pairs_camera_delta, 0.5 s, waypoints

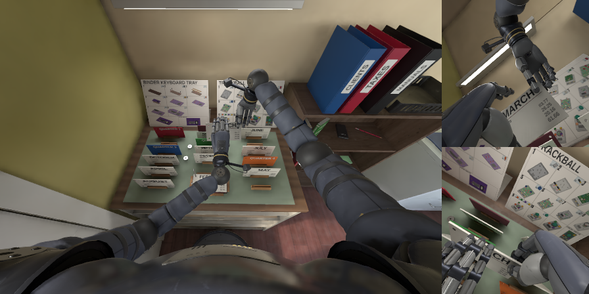R 79 -104 687, -18 89 41, 1 -41 91, 0, tips 14 38 124, 20 53 125, 3 52 125, -13 47 122, -27 49 109. L 17 -69 689, 1 -41 91, -1 91 41, 96, tips 15 19 119, 21 -110 122, 4 -113 122, -13 -113 118, -29 -110 99. Base. Head 0 54. Camera 716, 0 -58 -81

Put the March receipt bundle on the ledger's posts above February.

R: position x=+0 y=+0 z=+0 thumb thumb_x=+1 thumb_y=+13 thumb_z=-5 index index_x=-1 index_y=-10 index_z=-4 middle middle_x=+1 middle_y=-4 middle_z=-2 ring ring_x=+0 ring_y=+0 ring_z=+0 little little_x=+0 little_y=+1 little_z=+0 | L: position x=+0 y=-7 z=+13 rotation rx=+0.1 ry=+5.0 rz=-0.8 grip=-4 thumb thumb_x=+0 thumb_y=-5 thumb_z=+3 index index_x=+0 index_y=+9 index_z=+3 middle middle_x=+0 middle_y=+16 middle_z=+4 ring ring_x=+0 ring_y=+15 ring_z=+4 little little_x=+1 little_y=+14 little_z=+8 | base forward=+0 left=+0 turn_left=+0.0
